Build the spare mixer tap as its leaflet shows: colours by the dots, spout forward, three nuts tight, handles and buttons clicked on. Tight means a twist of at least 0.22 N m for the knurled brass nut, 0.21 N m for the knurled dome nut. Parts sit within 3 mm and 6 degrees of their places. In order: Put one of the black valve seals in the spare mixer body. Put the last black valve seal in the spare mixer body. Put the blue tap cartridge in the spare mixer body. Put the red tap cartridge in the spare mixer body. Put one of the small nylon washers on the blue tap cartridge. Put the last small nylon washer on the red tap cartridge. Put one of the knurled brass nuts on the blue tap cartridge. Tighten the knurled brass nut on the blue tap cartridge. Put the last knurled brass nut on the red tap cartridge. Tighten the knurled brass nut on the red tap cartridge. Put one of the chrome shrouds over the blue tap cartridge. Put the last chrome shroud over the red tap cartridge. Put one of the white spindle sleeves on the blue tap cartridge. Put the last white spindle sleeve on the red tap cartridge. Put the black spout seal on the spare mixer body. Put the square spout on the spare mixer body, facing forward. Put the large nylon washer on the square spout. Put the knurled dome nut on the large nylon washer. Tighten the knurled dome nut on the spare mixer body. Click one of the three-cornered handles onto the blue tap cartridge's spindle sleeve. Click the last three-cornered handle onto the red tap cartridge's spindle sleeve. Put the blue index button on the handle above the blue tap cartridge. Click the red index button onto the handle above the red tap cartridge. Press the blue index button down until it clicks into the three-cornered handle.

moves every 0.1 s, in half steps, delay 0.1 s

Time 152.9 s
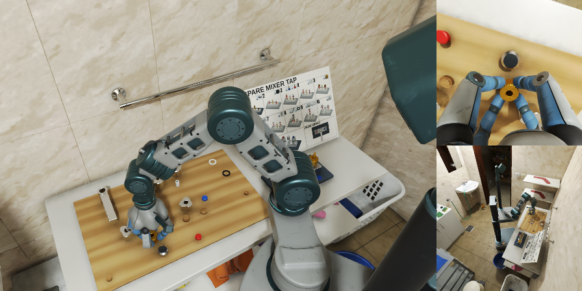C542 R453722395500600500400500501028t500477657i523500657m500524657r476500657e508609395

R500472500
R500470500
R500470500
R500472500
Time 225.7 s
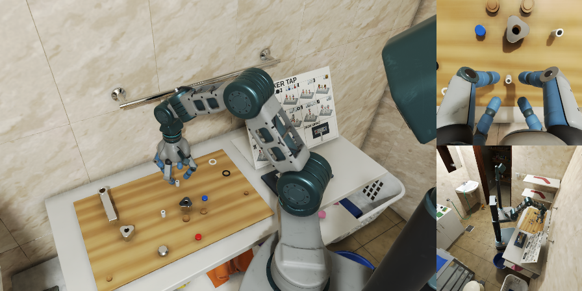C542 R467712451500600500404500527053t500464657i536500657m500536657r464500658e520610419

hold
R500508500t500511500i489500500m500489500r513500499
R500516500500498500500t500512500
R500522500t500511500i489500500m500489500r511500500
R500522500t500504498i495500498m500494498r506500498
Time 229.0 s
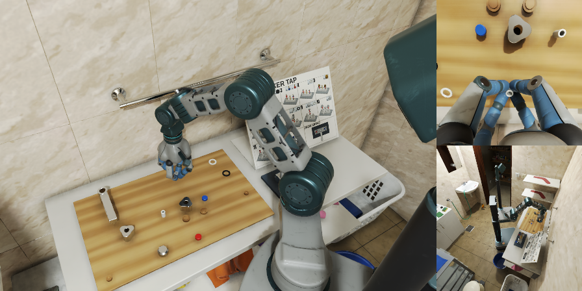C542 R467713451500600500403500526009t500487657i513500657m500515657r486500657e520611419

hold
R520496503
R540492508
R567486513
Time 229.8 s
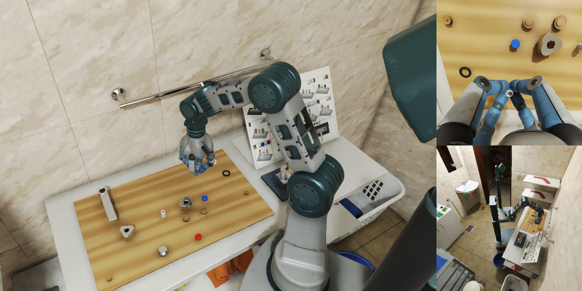C542 R488709454500600500403500526009t500487657i513500657m500515657r486500657e534605417

R607478518
R607478518
R607478518
R607478518
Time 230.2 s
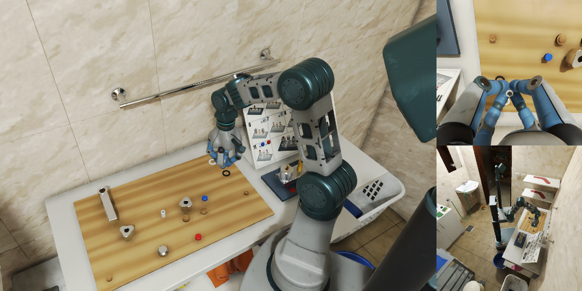C542 R511704458499600500403499526009t500487657i513500657m500515657r486500657e550600414

R607478518
R607478518e564496478
R606478517
R606478517
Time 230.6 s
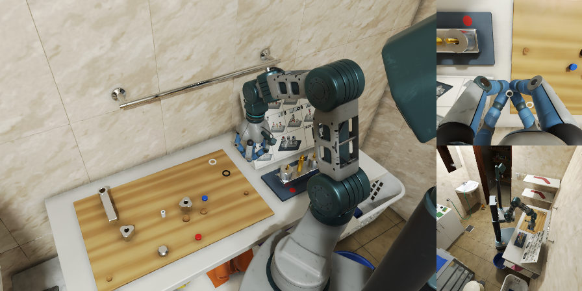C542 R534700462500600500403500526009t500487657i513500657m500515657r486500657e564598409

R606480519
R606480519
R607478518
R606478517
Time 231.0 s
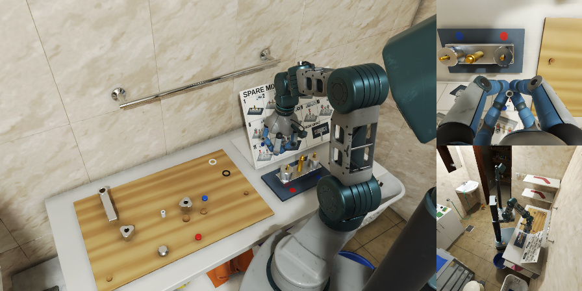C542 R556695465500600500403500526009t500487657i513500657m500515657r486500657e575597405

R606480517
R603484519
R597492518
R581510513
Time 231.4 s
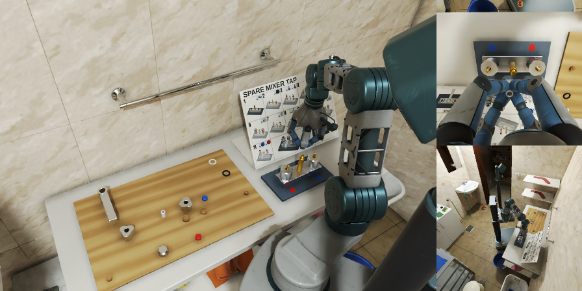C542 R579691469500600500403500526009t500487657i513500657m500515657r486500657e583597403

R559528509
R534534505
R515530504
R504518499
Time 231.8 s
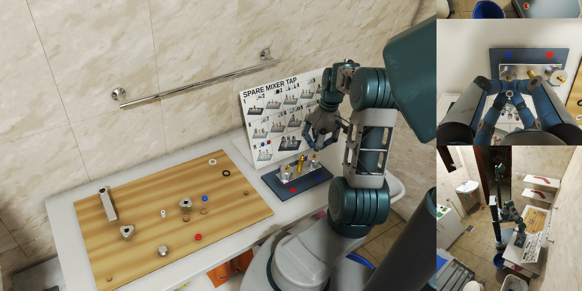C542 R590697471500600500403500526009t500487657i513500657m500515657r486500657e587599406

R500506500
hold
hold
R500506500
R500512500
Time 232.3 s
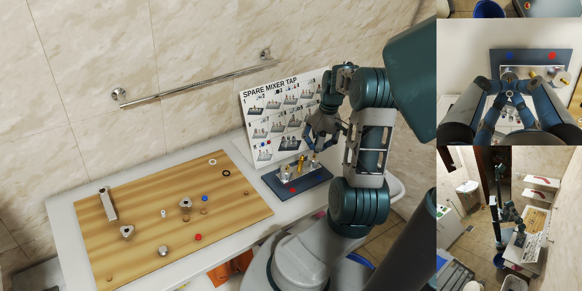C542 R590698471500600500403500526009t500487657i513500657m500515657r486500657e587599407

R500512500
R500510500
R499510498
R499510498e506506501
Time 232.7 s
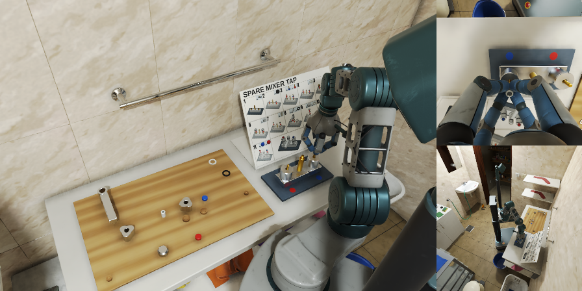C542 R590701471500600500403500526009t500487657i513500657m500515657r486500657e587600408

R500516500
R502520499
R500520500
R500516500
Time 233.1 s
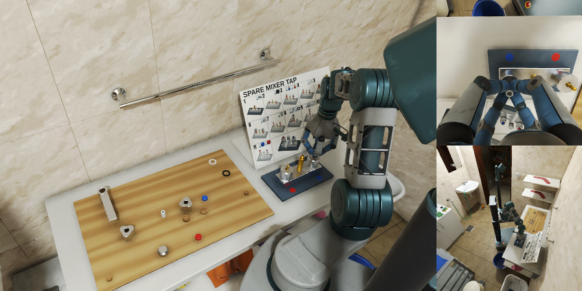C542 R590704471500600500403500526009t500487657i513500657m500515657r486500657e588601409

R500508500
hold
Ri488501494r513501494
Ri488501494r513501494
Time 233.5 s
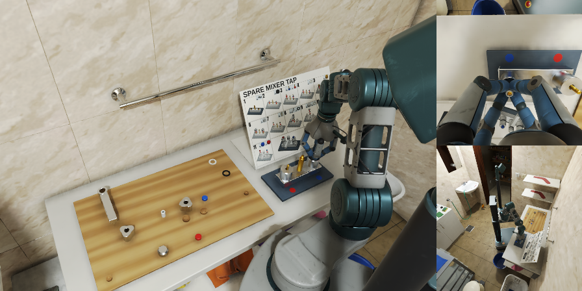C542 R590706471500600500403500526009t500487657i513500657m500515657r486500657e588602410

Rt500505497i491501495m500491495r510501495
Rt500502499i497500498m500497498r503500498
Rt500499500i501500500m500501500r499500500
Rt500497500i503500500m500503500r497500500
Rt500495500i505500500m500505500r495500500
Rt500491500i508500500m500508500r492500500
Rt500493500i506500500m500505500r494500500
